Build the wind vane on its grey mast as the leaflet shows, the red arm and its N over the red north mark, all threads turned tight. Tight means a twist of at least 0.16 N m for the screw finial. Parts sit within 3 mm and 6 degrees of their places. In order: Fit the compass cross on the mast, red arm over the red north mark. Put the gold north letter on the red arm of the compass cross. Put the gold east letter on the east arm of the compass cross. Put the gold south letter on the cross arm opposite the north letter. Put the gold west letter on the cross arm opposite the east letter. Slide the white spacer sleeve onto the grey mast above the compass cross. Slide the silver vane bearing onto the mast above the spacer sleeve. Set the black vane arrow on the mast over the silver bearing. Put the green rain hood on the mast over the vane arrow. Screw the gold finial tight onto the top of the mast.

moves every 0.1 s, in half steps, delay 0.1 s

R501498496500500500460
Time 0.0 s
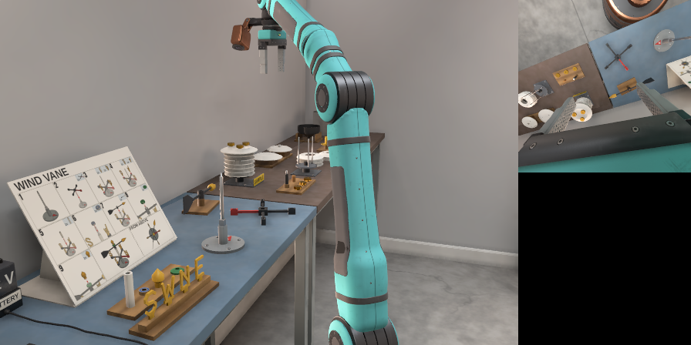C514 R511521666500600500452500412110

R505510493500498503460
R509532491503496507460
R518566486508490513460
R525598479510486520474
R531624470513480524500
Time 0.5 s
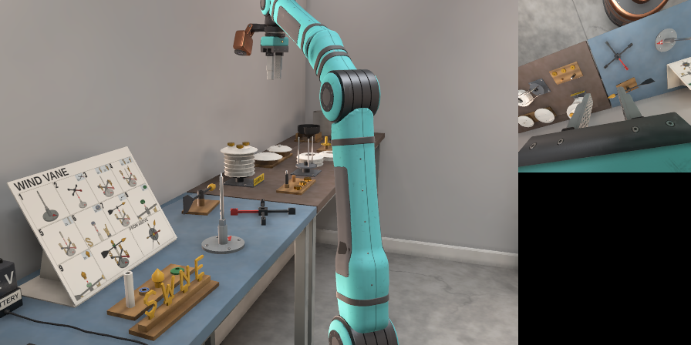C514 R512527665497600501454499411046

R534640470513480527500
R534646470513478529500
R534646470512478531500
R535644468511478530500
R535644468511480530500
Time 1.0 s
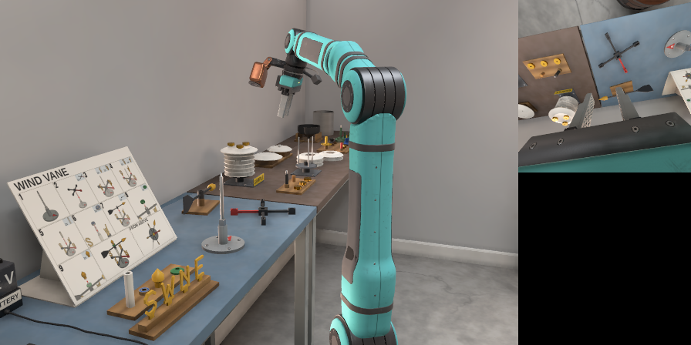C514 R520559659474596508470499405040

R535644468508480530500
R536644467508480530500
R536642467506478529500
R534642466505478531500
R534642466503478530500
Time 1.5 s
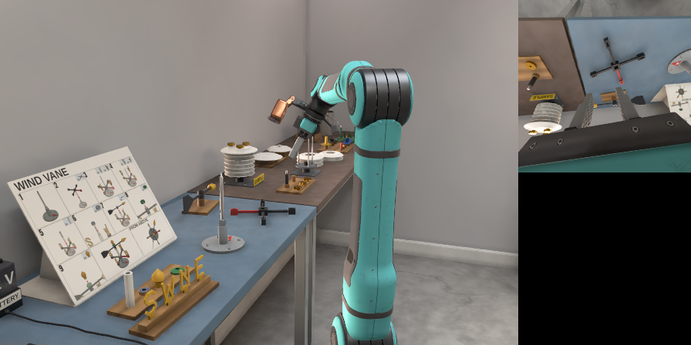C514 R527591653452587507485500401040

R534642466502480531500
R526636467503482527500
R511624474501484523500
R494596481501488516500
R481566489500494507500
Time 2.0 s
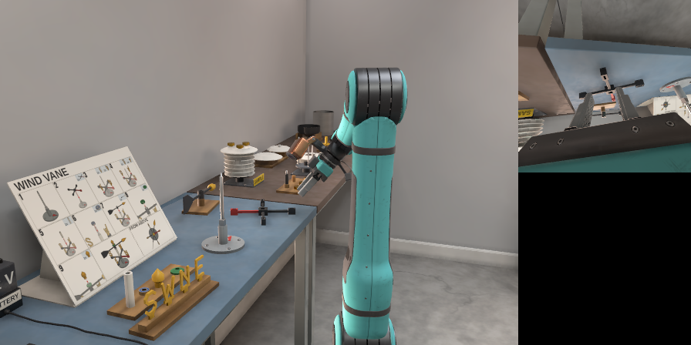C514 R532620647434575501499500400040

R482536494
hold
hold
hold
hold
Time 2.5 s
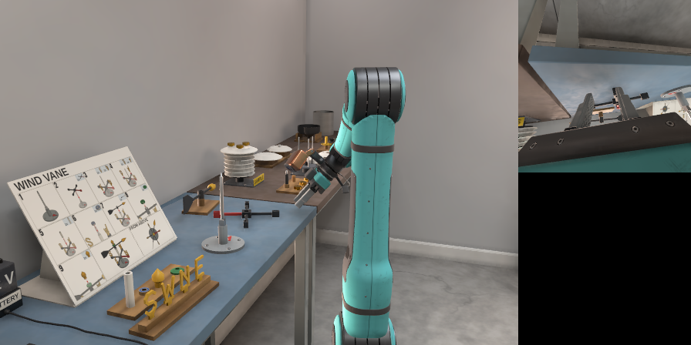C514 R530627646433574499501500400040

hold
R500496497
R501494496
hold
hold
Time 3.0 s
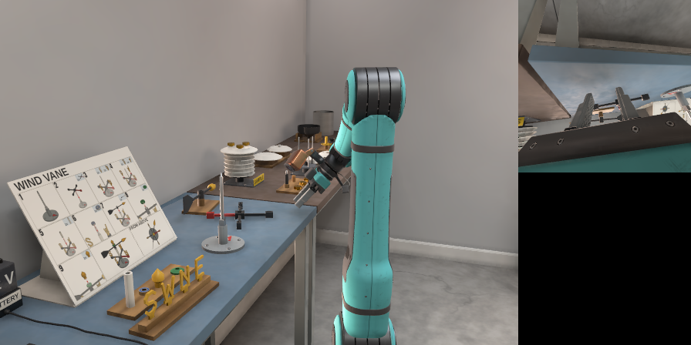C514 R530627646433574499501500400040

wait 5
R485492490
R468486480
R443478466
R427476460
R422488464
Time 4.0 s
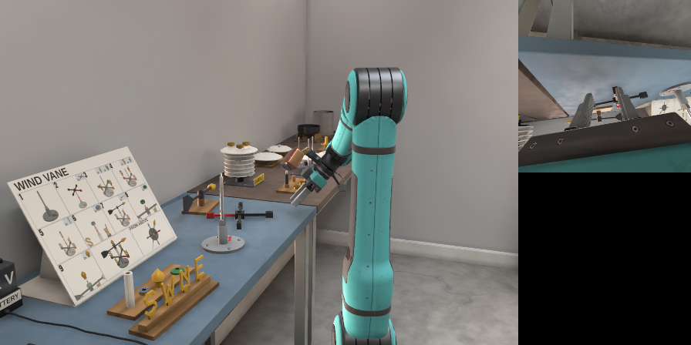C514 R525625643433574499501500400040

R429506472
R447518484
R464520492
R483512496
hold
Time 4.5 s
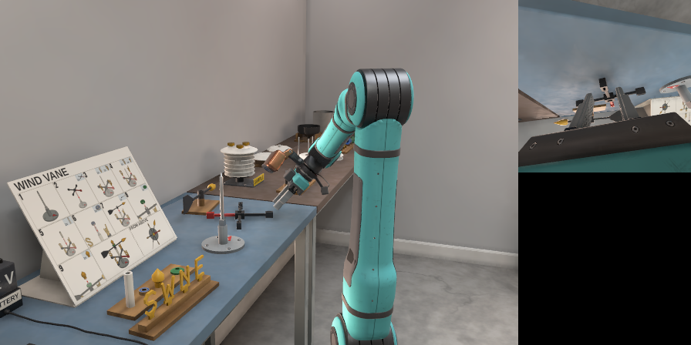C514 R512626638433575499501500400040

hold
hold
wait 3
R486512500
R473528500
R466536500
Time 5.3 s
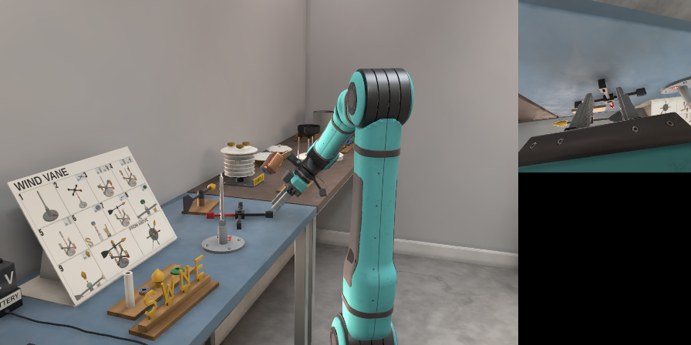C514 R510627638433574499501500400040

R471530499
R482516497502498501500
hold
hold
R501498498
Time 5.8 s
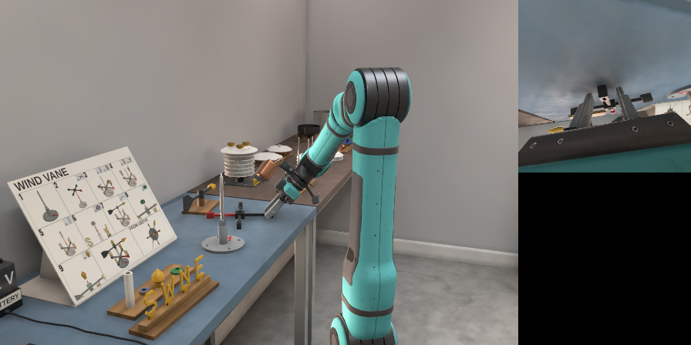C514 R505633638433574499501500400040

hold
R501498498500500500460
hold
hold
hold
R500494497
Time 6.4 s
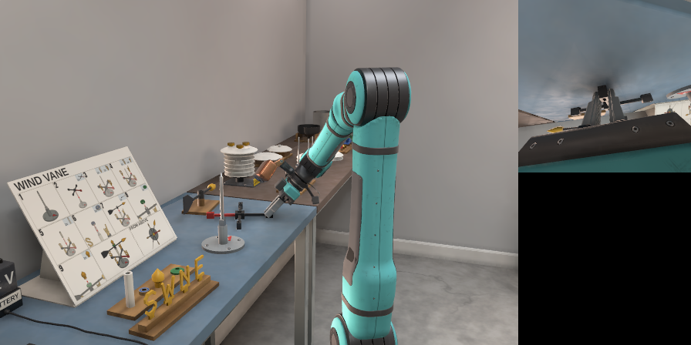C514 R505633638433574499502500400014

R500474497500502500500
R497450493500504500500
R489422477500516500500
R477406459502530501500
R462398436502546501500
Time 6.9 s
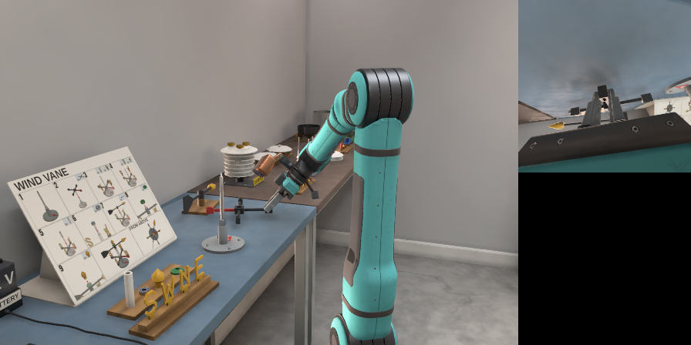C514 R504627637433575501499500400014

R455398421502558501500
R452406416500562503500
R455414419502560504500
R459422424502554504500
R462426429500550503500
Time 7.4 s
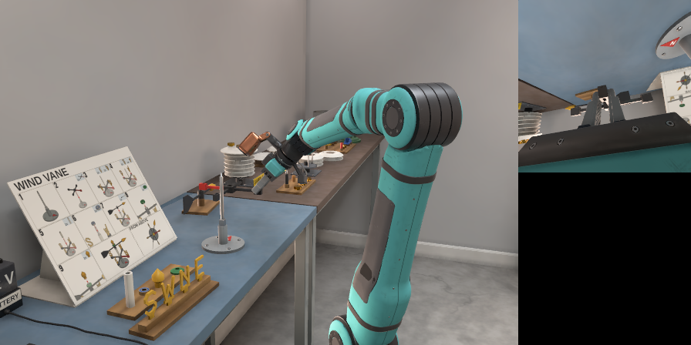C514 R496607622440575527460500409014

R466430434500546503500
R468432438500544503500
R470436442500544503500
R470438442500542503500
R470442442500542503500
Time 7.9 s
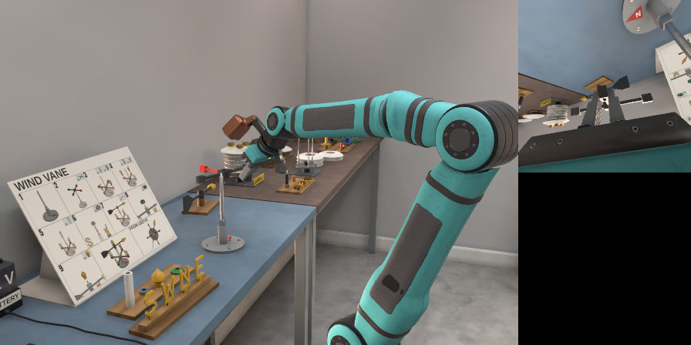C514 R488593608453575546430500428014

R470442442503540502500
R471446440502542501500
R471448440502544501500
R470450439500544503500
R469452436500546503500
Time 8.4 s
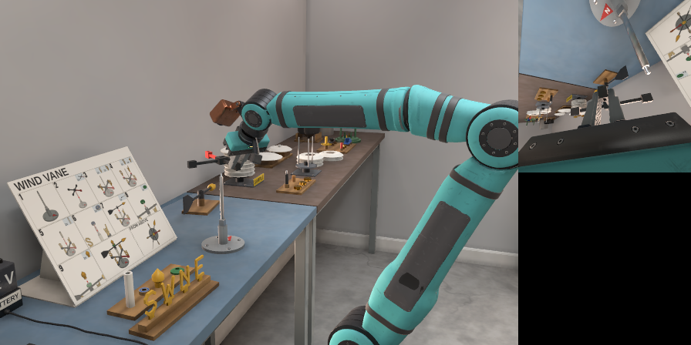C514 R483582597467574558413501451014

R468456431502548501500
R466460427500552500500
R464464420500556500500
R457476405498566499500
R452490392498572499500
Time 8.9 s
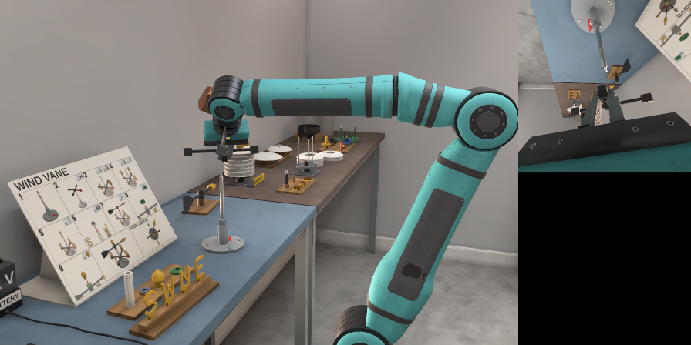C514 R475572580492574567401499489014

R452510392498570499500
R459526407498560499500
R475536438498540499500
R490538469
R501526491
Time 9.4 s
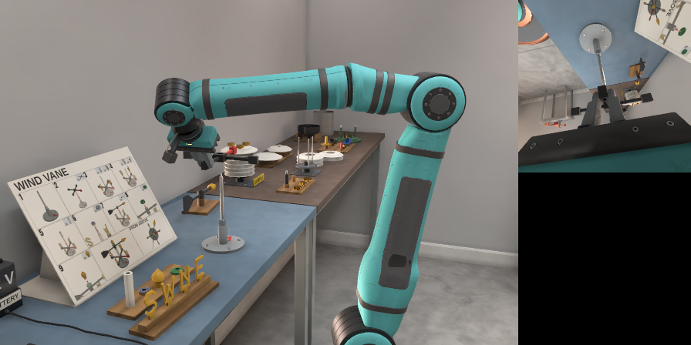C514 R466574560522574564406499534014

R503514500
hold
R500500500501502498500
hold
hold
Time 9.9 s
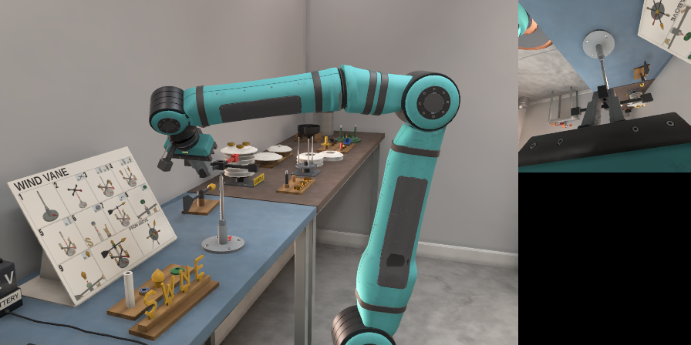C514 R466577559524574562407499537014

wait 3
R503498500501500498500
hold
R503506500
R503514502
R503520502
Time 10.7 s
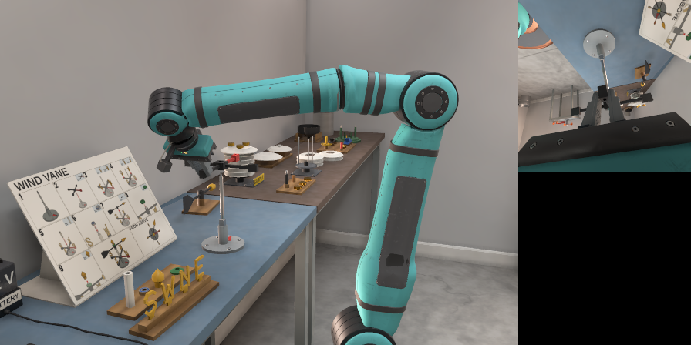C514 R466578559525574562407500537014

R502524501
R503524500
R501526498
R503536500
R503548500
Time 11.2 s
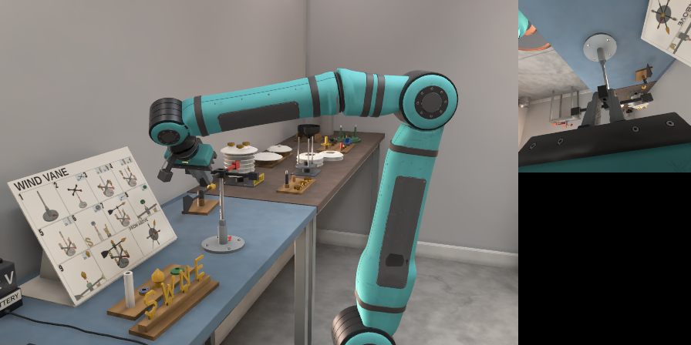C514 R466584559525574562407500537014

R503564500
R501574498
R501580498
R501582498
R503580500
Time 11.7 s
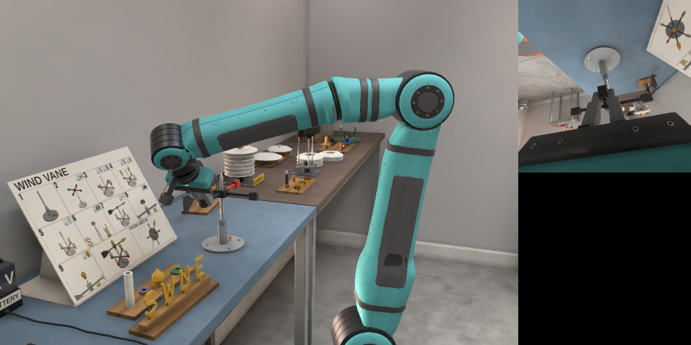C514 R466599559525574562407500537014

R503576500
R502562501
R503546500
R503530500
R503526500
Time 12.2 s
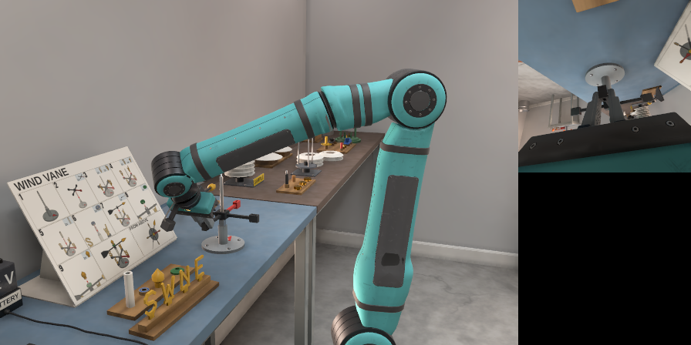C514 R466613559525574562407500538014

R501524498
R501520498
R501512498
hold
hold
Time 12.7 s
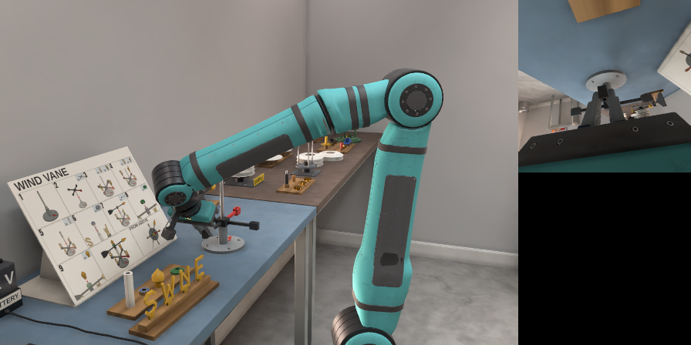C514 R466618559525574563407500537014

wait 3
R502498501
hold
hold
R503500500500500500531
hold
hold
R502498501
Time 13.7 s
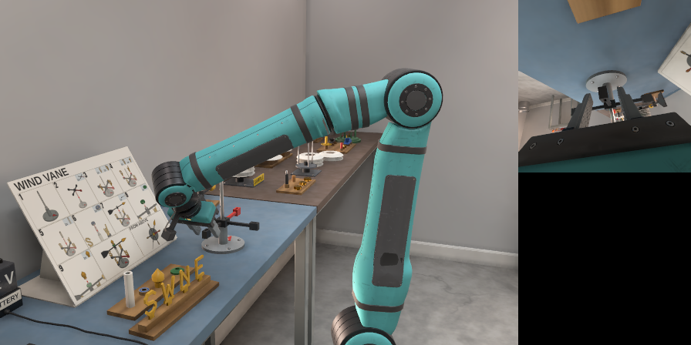C514 R466618559526574563407500538045

R499488492
R492470477
R486450451500494500500
R484434427500482500500
R491438403503460500500
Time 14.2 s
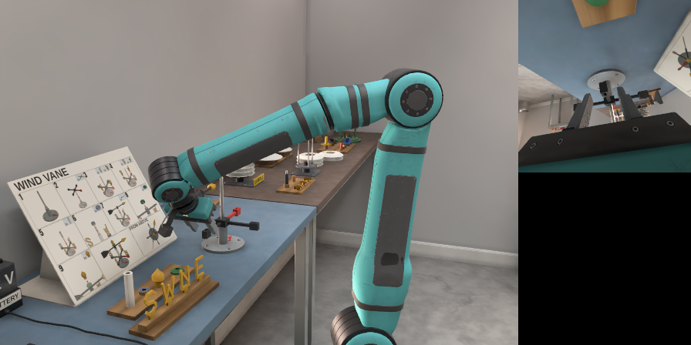C514 R464613555524574563407500536045

R504458387503434500500
R516480378504412501500
R522494376504402501500
R524498374504398501500
R523500371503398502500
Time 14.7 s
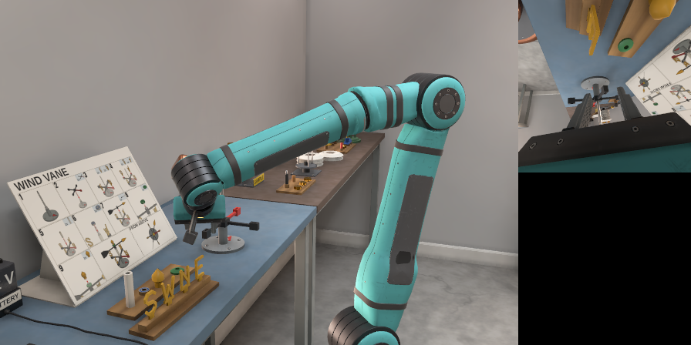C514 R466607530489571569401500483045

R524500367502398501500
R525500365500398503500
R520506372500404503500
R509514391499414504500
R497524422500436503500
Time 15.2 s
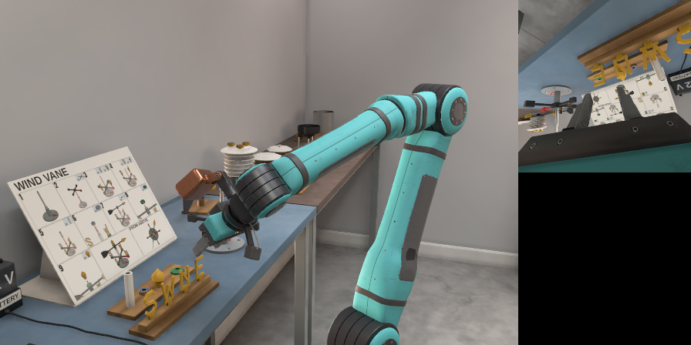C514 R470607503444569546437501422045

R485528460499462502500
R482524487
R487516501497494500500
hold
hold
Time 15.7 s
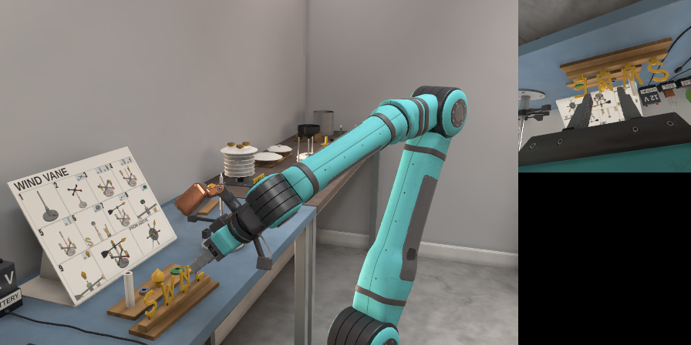C514 R468612496434568532457500410045

R501498498500500500500
hold
hold
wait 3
R487514505
R471532513
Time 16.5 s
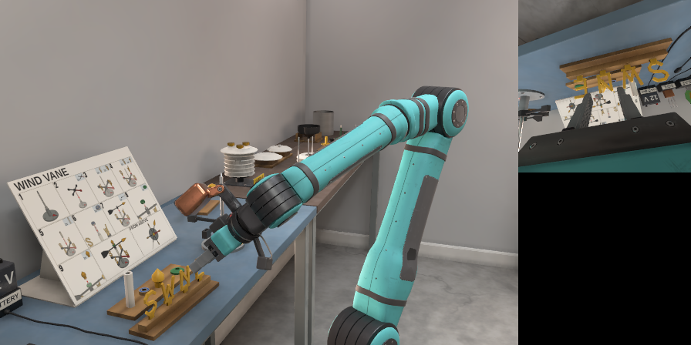C514 R468612496434569531457500410045

R456546520
R453548521
R460540518
R470532515
R483518507
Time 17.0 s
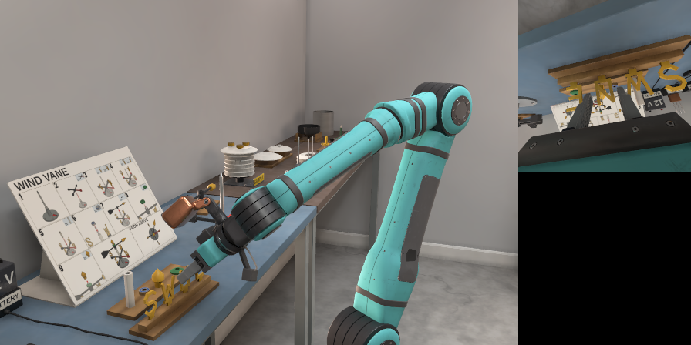C514 R460620500434569531457500410045

R493508503
hold
hold
hold
R500498500500500500460
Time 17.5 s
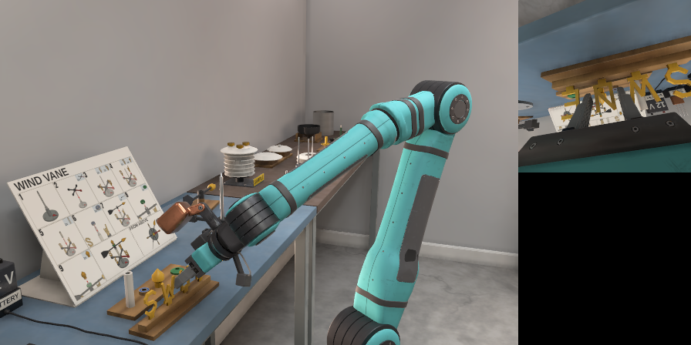C514 R457623501434569531457500410045

R500498500500500500460
R501498498500500500468
hold
R501494498
R501474498
R504452501
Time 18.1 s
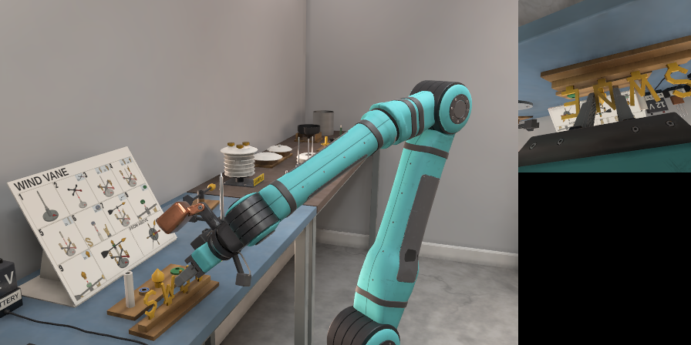C514 R457622501434569531457500410031

R516430509
R533422519
R565430539
R596446559
R616460575500498500500
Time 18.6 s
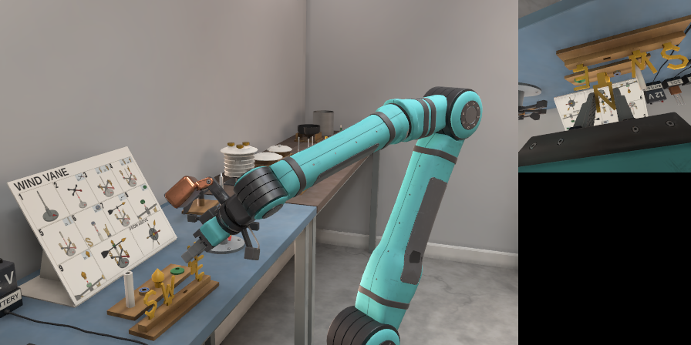C514 R464609505434569531457500410031

R617468584
R594474585
R569480582
R550484578502498501500
R536486570
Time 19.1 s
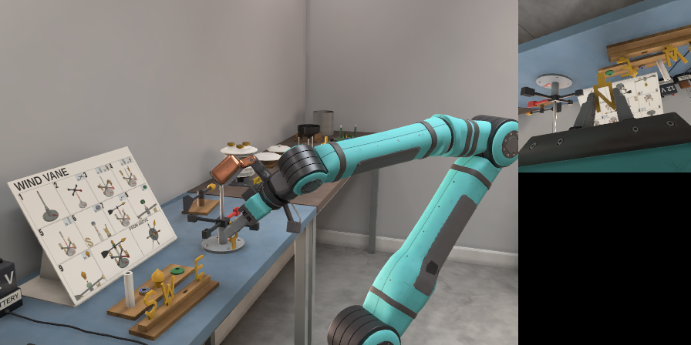C514 R484603523434569530458500409031

R525488565
R515490558
R509492556
R506494553501500498500
R503494554
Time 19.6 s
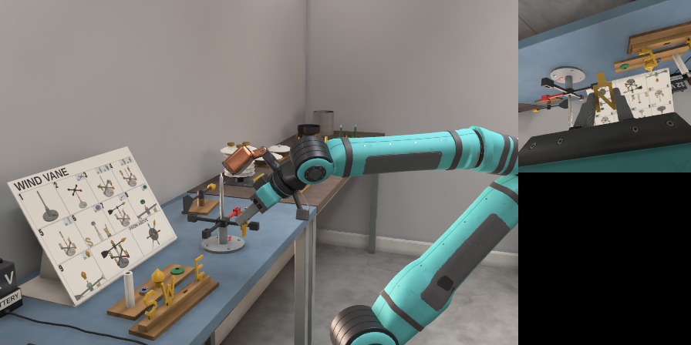C514 R489601537433568530459500409031

R502494556
R499494556
R498494558502500501500
R497494559
R496494561
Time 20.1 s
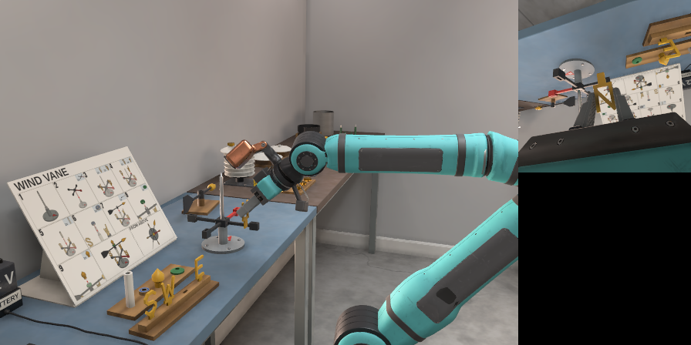C514 R489600548433568529460500408031

R493496564
R492496570500498500500
R491496575
R489496578
R486494588
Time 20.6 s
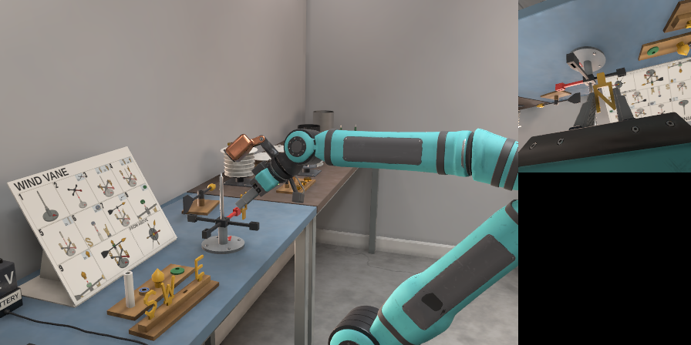C514 R488599563433568528461499408031

R484494602
R483494616501498498500
R481494629
R481496636
R481508626502498501500
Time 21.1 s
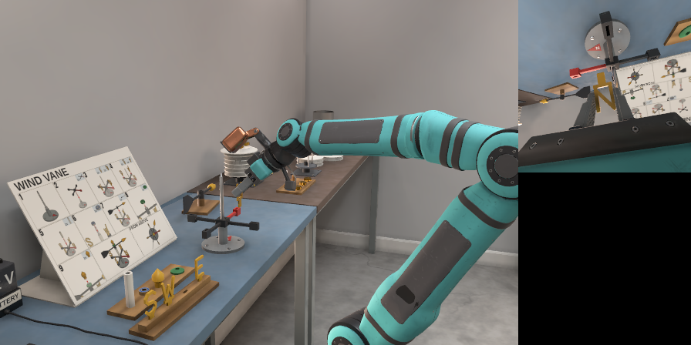C514 R484598586433569528462500408031

R487520601
R491530560
R499530526
R501520506
hold
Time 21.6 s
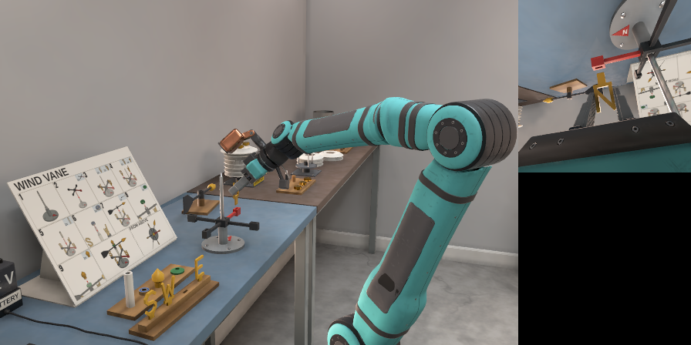C514 R481603602432568527463500407031

hold
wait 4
R503508500498500499500
R503516500
R503522500
R503524500498500499500
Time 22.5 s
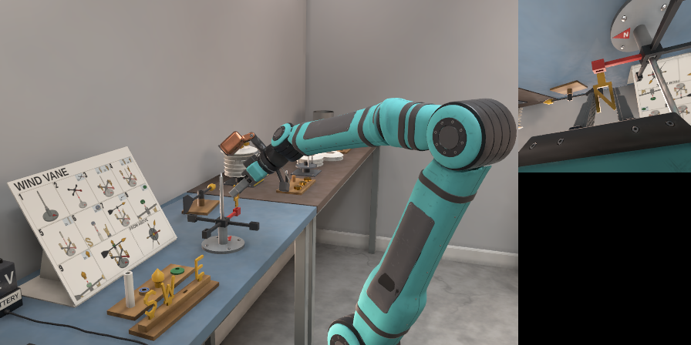C514 R481604602432568527463500407031

R503522500
R501520498
R500512500
hold
hold
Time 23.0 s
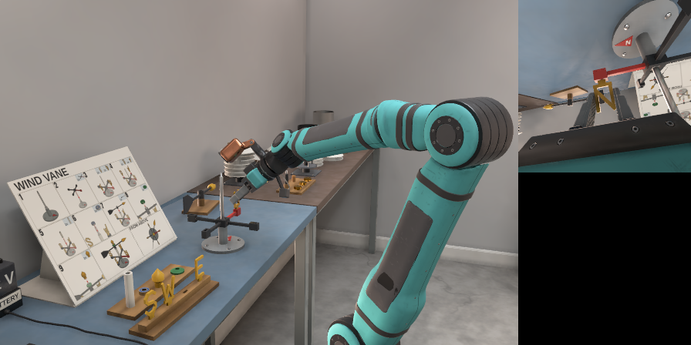C514 R481609602433569527463500407031

hold
R503498500500500500515
hold
hold
hold
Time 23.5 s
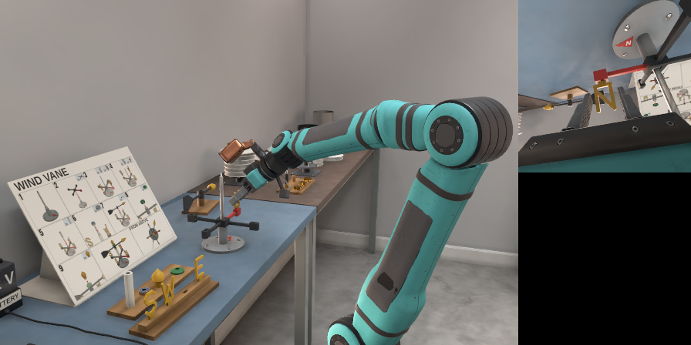C514 R481609602433569527463500407046

R504496498
R516484492
R532466483
R549446469501506498500
R554436455500512497500
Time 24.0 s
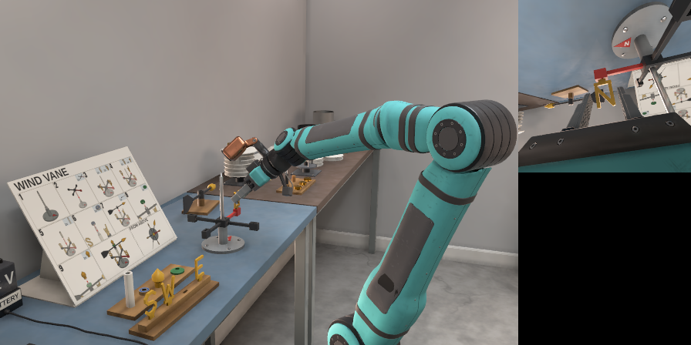C514 R483607601433569527463499407046

R536450442498520496500
R513472438496528495500
R494492439496530495500
R486500443498530496500
R481502447498530496500
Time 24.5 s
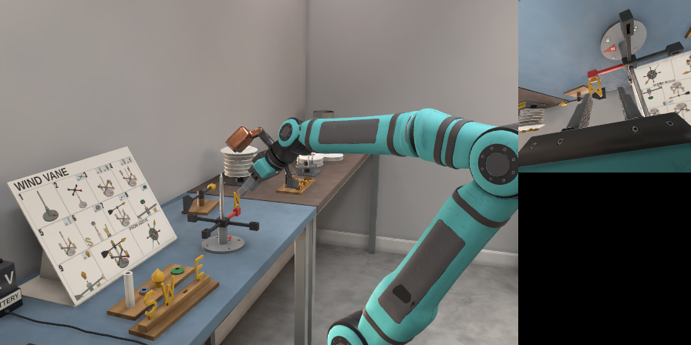C514 R489599589441572536447500415046

R481502447496530495500
R480502449496530495500
R481502447495530497500
R481504447497530498500
R480504446497530498500
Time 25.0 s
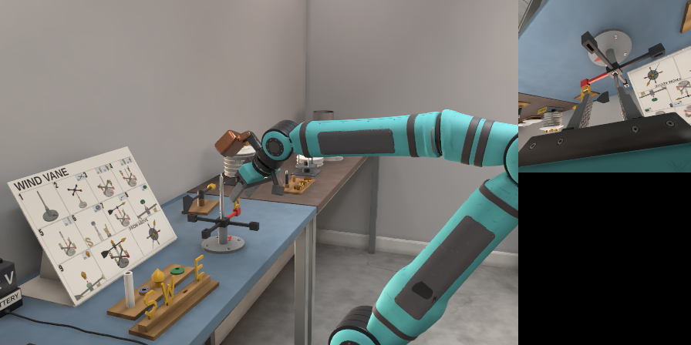C514 R485600577453575547430500429046

R479504443495530497500
R479504440495532497500
R478504438492534497500
R476506431492538497500
R473506424491542496500
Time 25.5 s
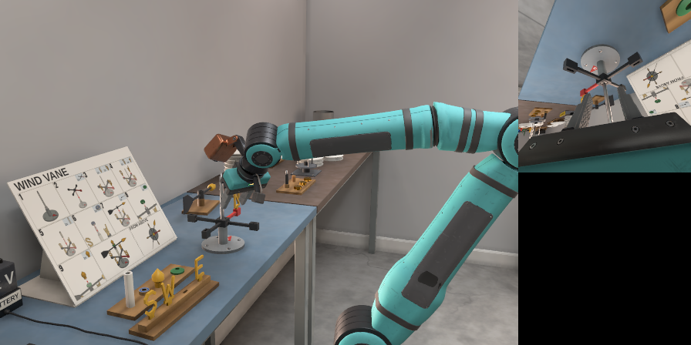C514 R481601564466577554415500447046

R472508416491544496500
R467508402489552495500
R462510384488560496500
R455512370485566497500
R454514361485570497500
